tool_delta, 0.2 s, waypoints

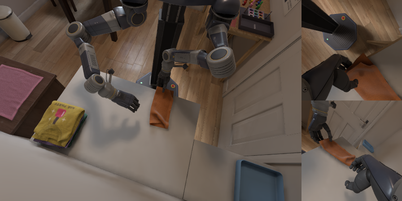R -58 723 298, 17 98 -4, 96 -18 -21, 40, tips 15 19 124, 21 74 126, 4 75 125, -13 75 122, -28 77 109. L 142 799 439, -19 57 -80, -13 -82 -56, 36, tips 15 -22 124, 21 -73 125, 4 -74 125, -13 -71 122, -27 -73 109. Base. Camera 1615, 7 91 41, 100 -7 0

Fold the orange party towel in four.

R500500500500500500501t500500500i500500500m500500500r500500500l500500500 L500496500500500500492t500498500i500504500m500507500r500505500l500505500 B500500500
